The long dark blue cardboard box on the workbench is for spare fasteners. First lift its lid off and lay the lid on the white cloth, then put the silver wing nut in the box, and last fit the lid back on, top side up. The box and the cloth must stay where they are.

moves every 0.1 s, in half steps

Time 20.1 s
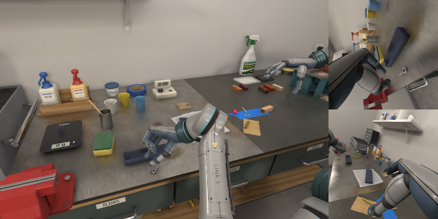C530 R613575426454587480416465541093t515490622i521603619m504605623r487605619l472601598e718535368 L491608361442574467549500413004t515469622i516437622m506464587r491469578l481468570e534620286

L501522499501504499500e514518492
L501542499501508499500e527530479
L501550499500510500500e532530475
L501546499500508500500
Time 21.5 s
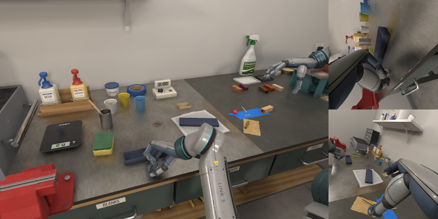C530 R613575426454587480416465541093t515490622i521603619m504605623r487605619l472601598e718535368 L491621361440575471544500410000t515464622i517441621m506464587r491469578l481468570e542626279

Lt500499500i499494501l501500500
Li499495501
Lt500494498i500502499m500501498r500501498l501500499
Lt500499500m500500501r500501500l500499501
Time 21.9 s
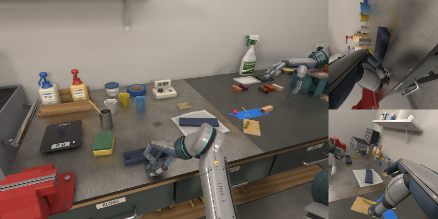C530 R613575426454587480416465541093t515490622i521603619m504605623r487605619l472601598e718535368 L491621361440575471544500410000t515462622i516437622m506464586r491469578l482468570e542626279

Li500502500m500500501r500500501
Lt500501500i499495501r500500501
Lt501495498i500498500m500501498r500500497l501500499
Lt501493497i501503499m500502496r500501496l502501496
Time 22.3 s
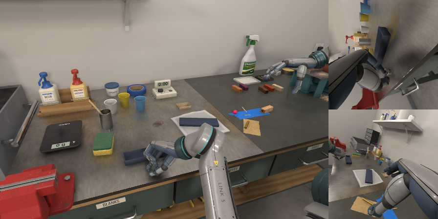C530 R613575426454587480416465541093t515490622i521603619m504605623r487605619l472601598e718535368 L491621361440575471544500410000t515461621i515436622m506464586r491469578l482467570e542626279

Li501505499m500502496r500501496
Lt500499500i500500501m500502496r500501496l502501496
Lm500502496r500501496l501501496
Lt500497499i500501500m501502496r500501496
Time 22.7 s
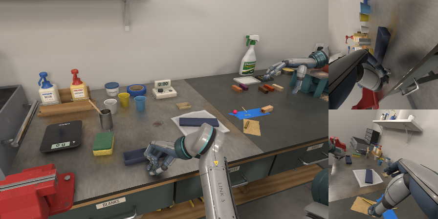C530 R613575426454587480416465541093t515490622i521603619m504605623r487605619l472601598e718535368 L491621361440575471544500410000t516459621i516438622m506465583r491470574l483469565e542626279

Lt499499501m500498504r500499504l499499506
Li500504499
Li500503499
Lt499497500
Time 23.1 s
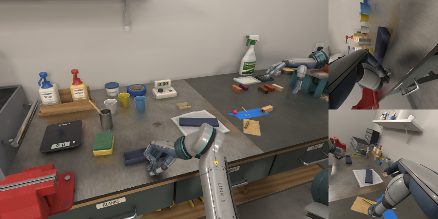C530 R613575426454587480416465541093t515490622i521603619m504605623r487605619l472601598e718535368 L491621361440575471544500410000t516459622i516442621m506464585r491469578l482468570e542626279

Li499495501
Li499494501
hold
Li500499500
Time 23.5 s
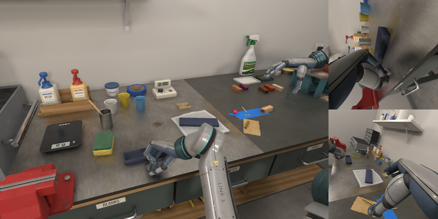C530 R613575426454587480416465541093t515490622i521603619m504605623r487605619l472601598e718535368 L491621361440575471544500410000t516459622i516437622m506463586r491469578l482468570e542626279

Li500499501
Lt499500500i500498501
Li500499500
Li500503500
hold
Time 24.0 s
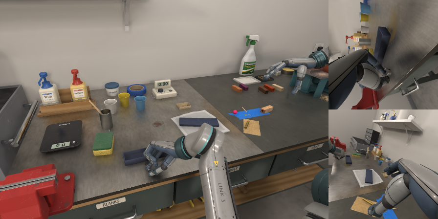C530 R613575426454587480416465541093t515490622i521603619m504605623r487605619l472601598e718535368 L491621361440575471544500410000t515460623i516437622m506463587r491469578l482468570e542626279

Li500501500
Li501503499
Li501504499
Li500503499
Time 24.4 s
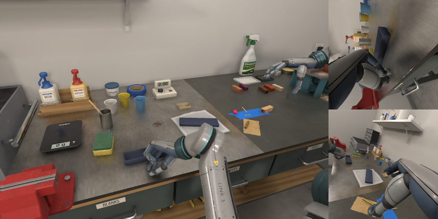C530 R613575426454587480416465541093t515490622i521603619m504605623r487605619l472601598e718535368 L491621361440575471544500410000t515460623i517441621m506463587r491469578l482468570e542626279

Li499496501
Li499494501
Li499495501
Li500501500
Li501504499
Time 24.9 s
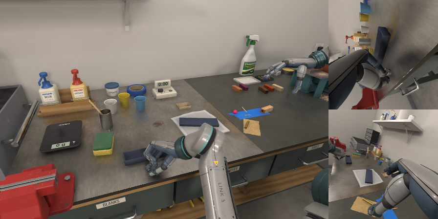C530 R613575426454587480416465541093t515490622i521603619m504605623r487605619l472601598e718535368 L491621361440575471544500410000t515460623i515436622m506463587r491469578l482468570e542626279

Li501505499
hold
Li499496501
hold
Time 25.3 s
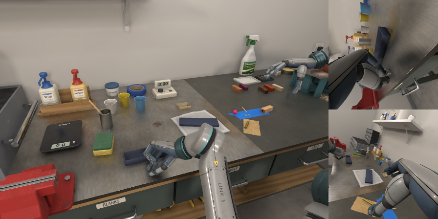C530 R613575426454587480416465541093t515490622i521603619m504605623r487605619l472601598e718535368 L491621361440575471544500410000t515460623i516438622m506463587r491469578l482468570e542626279

Li500497500
Li501502500
Li500501500
Li500498500
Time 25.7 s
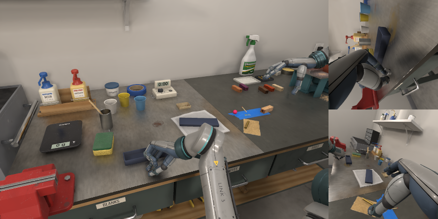C530 R613575426454587480416465541093t515490622i521603619m504605623r487605619l472601598e718535368 L491621361440575471544500410000t515460623i516438622m506463587r491469578l482468570e542626279

Li500502499
Li500503499
Li500499500
Li499495501
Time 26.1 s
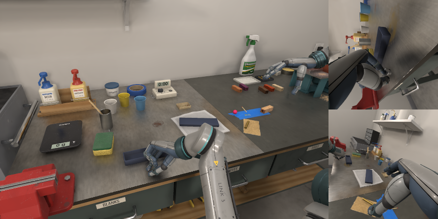C530 R613575426454587480416465541093t515490622i521603619m504605623r487605619l472601598e718535368 L491621361440575471544500410000t515460623i516438622m506463587r491469578l482468570e542626279

hold
Li500498500
Li500501500
Li500501500
Li500499500
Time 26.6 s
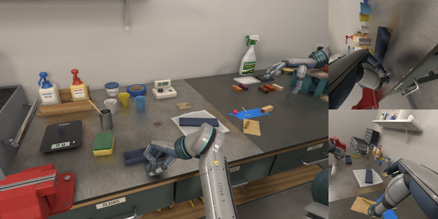C530 R613575426454587480416465541093t515490622i521603619m504605623r487605619l472601598e718535368 L491621361440575471544500410000t515460623i516435623m506463587r491469578l482468570e542626279

Li500502500
hold
Li500501500
Li500502499
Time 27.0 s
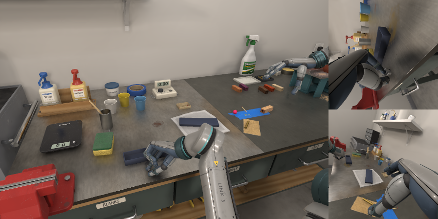C530 R613575426454587480416465541093t515490622i521603619m504605623r487605619l472601598e718535368 L491621361440575471544500410000t515460623i516437622m506463587r491469578l482468570e542626279

Li501504499
Li500502500
Li500496501
Li499496501
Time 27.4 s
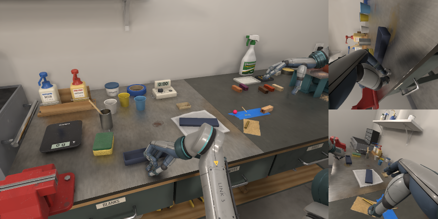C530 R613575426454587480416465541093t515490622i521603619m504605623r487605619l472601598e718535368 L491621361440575471544500410000t515460623i516437622m506463587r491469578l482468570e542626279

Li501503499
Li501504499
Li500502500
Li499496501
hold
Li500503499
